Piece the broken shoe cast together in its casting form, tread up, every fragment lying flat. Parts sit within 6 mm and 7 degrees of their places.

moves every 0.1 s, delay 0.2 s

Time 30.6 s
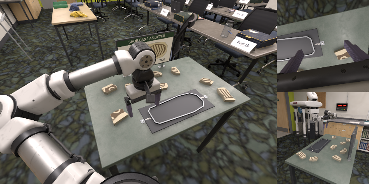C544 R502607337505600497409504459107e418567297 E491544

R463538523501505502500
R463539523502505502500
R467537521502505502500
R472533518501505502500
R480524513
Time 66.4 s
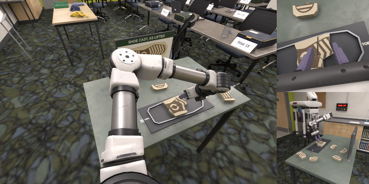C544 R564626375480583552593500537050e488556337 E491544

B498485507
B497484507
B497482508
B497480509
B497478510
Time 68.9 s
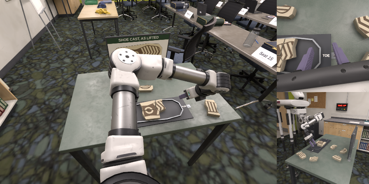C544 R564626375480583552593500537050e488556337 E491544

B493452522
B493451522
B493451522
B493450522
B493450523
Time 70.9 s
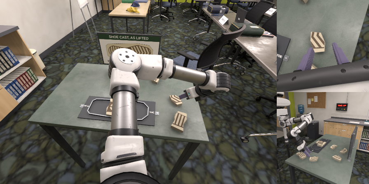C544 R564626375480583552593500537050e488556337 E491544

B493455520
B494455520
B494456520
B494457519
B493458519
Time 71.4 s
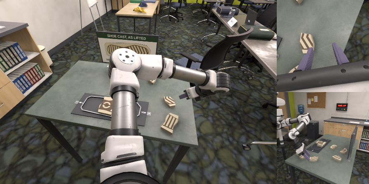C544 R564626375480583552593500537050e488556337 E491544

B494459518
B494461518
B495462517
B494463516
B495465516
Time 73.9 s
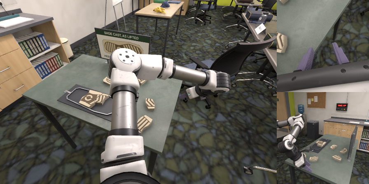C544 R564626375480583553593500537050e488556337 E491544

hold
R497499498499502500529
R494499497498504499500
R488498494497508499500
R483496491495512498500
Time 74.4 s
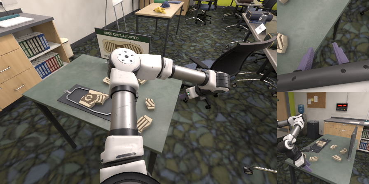C544 R563626375481583552594500534050e486555337 E491544

R478496487494515498500
R474497486493517498500
R473499485492518499500
R473499485491518499500
R474500485491518500500
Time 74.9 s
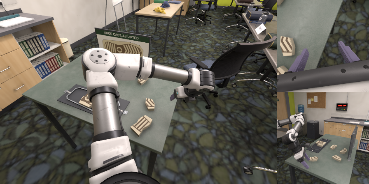C544 R552625369496589546600500509079e466553332 E491544

R474500485492518500500
R474501484492518500500
R473501484492518501500
R473501485492518502500
R474501485492518502500
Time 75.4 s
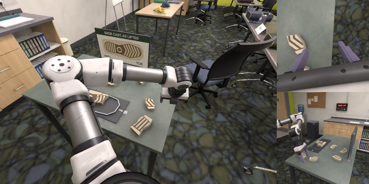C544 R538625361508594533597500477079e446555322 E491544

R474501484492519503500
R473501484493519503500
R473501484493518504500
R473502484493518504500
R474504483493518505500
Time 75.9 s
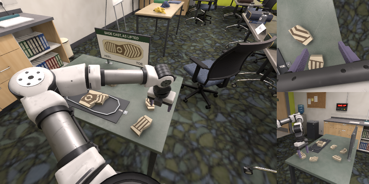C544 R524625354511598518585500448079e433557312 E491544

R473507483493518505500
R473510483494518505500
R473511484495518506500
R475511485495517506500
R479510487496514505500
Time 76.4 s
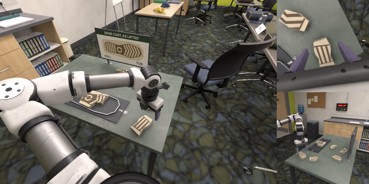C544 R511629346506600505565500424079e426559305 E491544

R485508491497510503500
R490505494498506502500
R495503497499503502500
hold
hold
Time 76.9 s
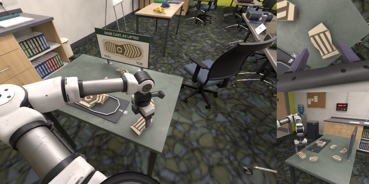C544 R504632341500600500551500414079e423560302 E491544

hold
R500503500500500500495
R500507501500499500500
R501511501
R501513501500498499500
R501514501
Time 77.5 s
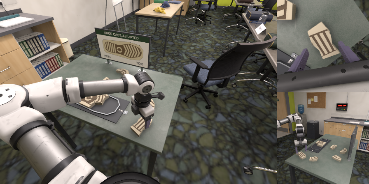C544 R503634342500600500552500414079e423560303 E491544

R500513501
R500510500
R500507500
hold
hold
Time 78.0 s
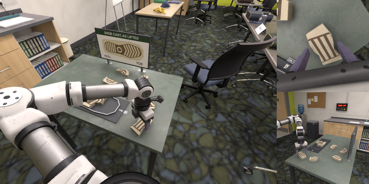C544 R504640342500600500553500415074e423564303 E491544

R500500500
R500500500500499500470
hold
hold
hold
hold
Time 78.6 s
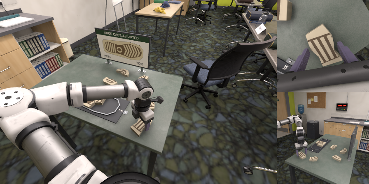C544 R504641342500600500554500416074e423564304 E491544

hold
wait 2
R500497500
R500491500
R497483502
R492476504
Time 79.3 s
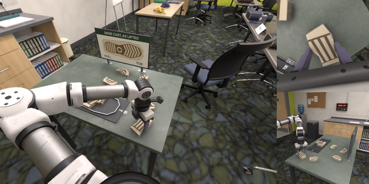C544 R504640342500600500554500416060e423563303 E491544

R483475509500498500500
R472477515500497500500
R462483521500496500500
R454488524500495500500
R449493526500494500500
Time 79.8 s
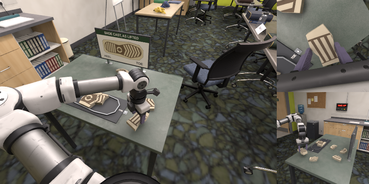C544 R496630346501600500556499417060e420558296 E491544

R448497526500494500500
R448499526500494501500
R449500527500495501500e494508492
R449500527500495501500
R449501527501495500500
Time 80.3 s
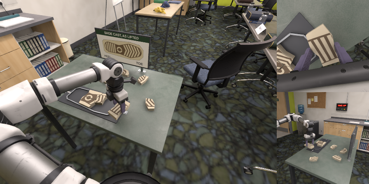C544 R471627360501600500564499423060e415560288 E491544

R448500527501494501500
R448500526500494501500
R449502527500494500500
R449504527500495500500
R449506527500495501500
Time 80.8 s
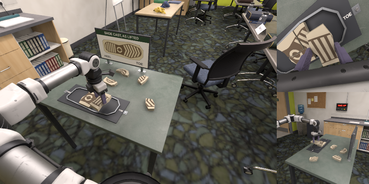C544 R445627374500600500571499429060e415564289 E491544

R449507527501494501500
R453507526501494501500
R457507523500495501500
R466506518500497501500
R477505513501498500500
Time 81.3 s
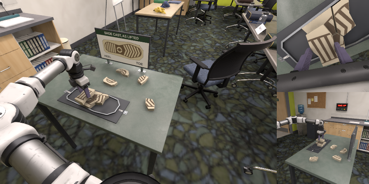C544 R420631388501600500577499437060e419569298 E491544

R488502507
R496500504
R499499501500500501500
hold
hold
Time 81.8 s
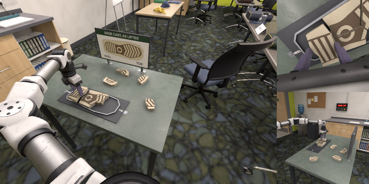C544 R412633393501600500579500439060e421571302 E491544

R501499500500500500504
R501500502
R501501503499500500500
R501501504
R501500504
R501499503499500501500
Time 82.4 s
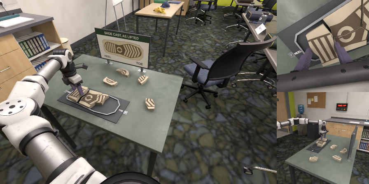C544 R412633393500600500579500439060e422572304 E491544

R501500501
R501502501497499501500
R500503500496499502500
R502504500496500502500
R502504499
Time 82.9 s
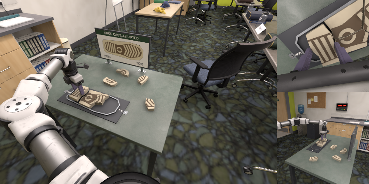C544 R412634394499600497579499439060e425572307 E491544

R503504499
R502504499
R501504500
R501504500
R501503500
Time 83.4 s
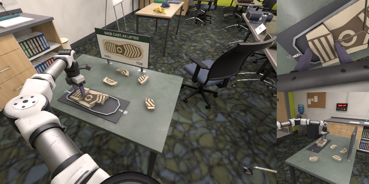C544 R413636394497600494579499439060e425573308 E491544

R501502501
R500501502500500498500
R500501502499500493500
R499501501499500491500
R499501500500500492500
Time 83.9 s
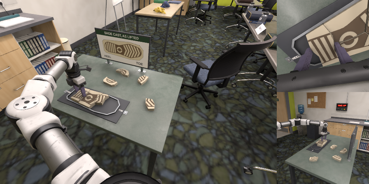C544 R413638395499600494579497439060e426575309 E491544

R500501500501499495510
R500501500501500498508
R500500500500500500500
hold
R501500499
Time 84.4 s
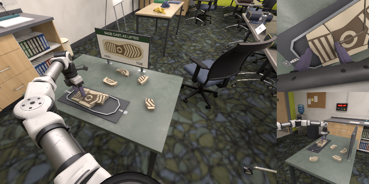C544 R413638395509599494578489439070e427577310 E491544

R503500498
R503500497
hold
hold
hold
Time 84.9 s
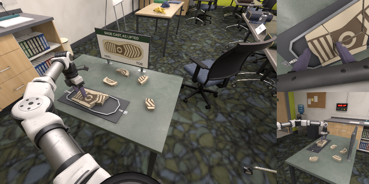C544 R414638394509599493579489439068e426576309 E491544

R500495500
R501488500
R505481499501501499500
R511478498503503498525
R522478497505506497500
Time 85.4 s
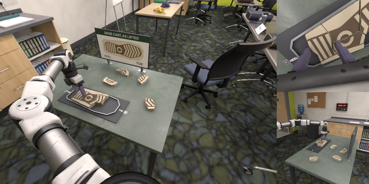C544 R415634394509599494578489439068e425574308 E491544

R533480495507508495500
R543485494509511493500
R548490493510512492500
R551494492510513491500
R552497492509514490500
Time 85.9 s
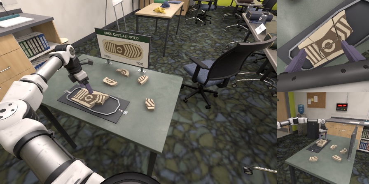C544 R431625391517598504567491427093e418571298 E491544

R552499492509514489500
R552499492508514489500
R552499492508513489500
R552499492508514489500
R551499492507514488500
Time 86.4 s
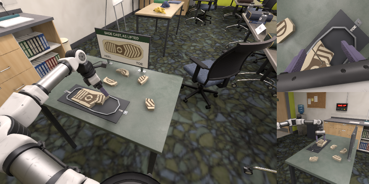C544 R457624386536593512547494412093e414578291 E491544

R551499492506514487500
R551500492505514487500
R551501492505514487500
R550503492505514487500
R551505492504514487500
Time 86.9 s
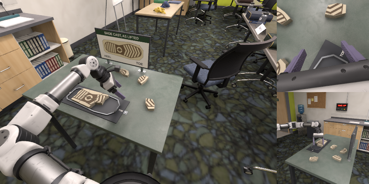C544 R483624381557581510523496403093e415589292 E491544

R550508492503514487500
R550509491503514487500
R545510492502513488500
R539509493501511490500
R528507496500508493500
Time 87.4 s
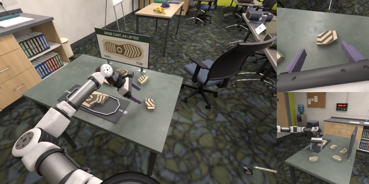C544 R507628377575567498498499400093e422603298 E491544

R517504497500505495500
R507502499
hold
hold
R500500500
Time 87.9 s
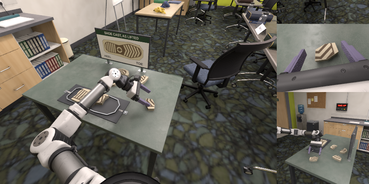C544 R515630375579561492490499401093e426608301 E491544

hold
R501502500501500500495
R503505499
R505509498
R507512497
R507514497
R506514497500501500500
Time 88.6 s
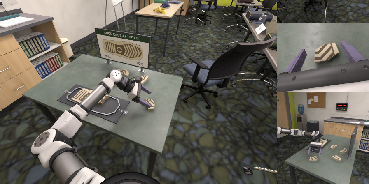C544 R517633375579561492490500401088e426610301 E491544

R504512498
R502509499
R501506500
hold
hold
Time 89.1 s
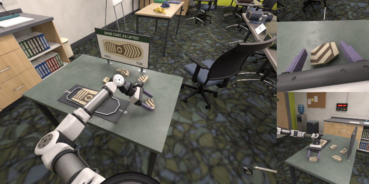C544 R519639374579561492489500401088e427612301 E491544

R500500500500500500470
hold
hold
hold
hold
hold
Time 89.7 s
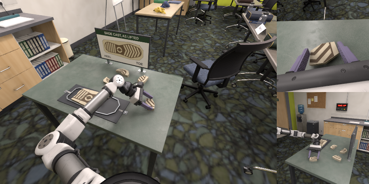C544 R519639374579561492489500401073e427612301 E491544

R500499500
R500493500
R499486500
R498479500500498500500
R496475501500495500500
R492476501500491500500
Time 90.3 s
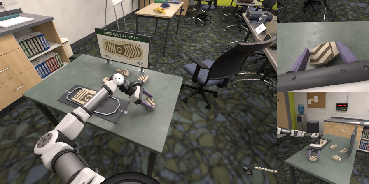C544 R519634374579561492490500401073e426610301 E491544

R489480502500487500500
R485485502500483500500
R484489503500481500500
R483495503500480499500
R483498503501479499500
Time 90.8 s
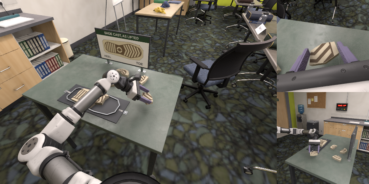C544 R513625375578561511514500401073e419606293 E491544

R482500502500479500500
R482499502500480500500
R482500502500480500500
R483500503500480500500
R483500502500479500500
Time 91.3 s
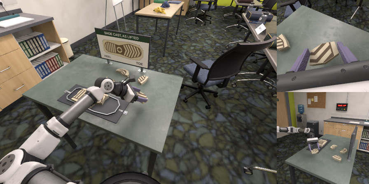C544 R504625376570560538548500412073e413603280 E491544

R482499502500479500500
R482499502500479500500
R482499503500480500500
R483500503500480500500
R482500502500479500500
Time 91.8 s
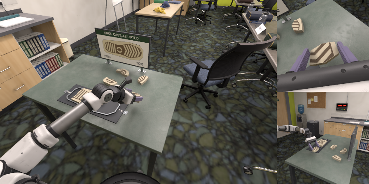C544 R496625378552560560575500434073e409598272 E491544

R482500502500479500500
R482499502500479500500
R482499502500479500500
R482500502500479500500
R482500502500480500500
